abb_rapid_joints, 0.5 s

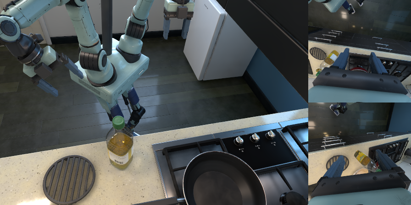R joints 69 -19 -7 92 25 100 -40, 118 -439 1190, 38 33 -87, 49 73 49, 94. L joints -60 26 -14 55 -11 104 -4, 309 -64 1260, 7 -10 -99, 73 68 -2, 62. Torso joints 326. Camera 583 -732 1702, -28 58 -76, 85 52 8
T_ROB_R: MoveAbsJ [68.8,-19.1,-7.0,92.4,24.7,100.0,-39.9], vmax, fine, tool0;
T_ROB_R: g_MoveTo 94.0;
T_ROB_L: MoveAbsJ [-59.5,26.2,-14.0,54.5,-10.6,103.8,-4.3], vmax, fine, tool0;
T_ROB_L: g_MoveTo 62.0;
Set_torso [326.3];

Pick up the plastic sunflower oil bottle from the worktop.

T_ROB_R: MoveAbsJ [70.5,-10.4,-11.9,104.9,47.3,95.7,-22.1], vmax, fine, tool0;
T_ROB_L: MoveAbsJ [-55.1,27.1,-4.1,55.8,-13.3,95.4,-47.0], vmax, fine, tool0;
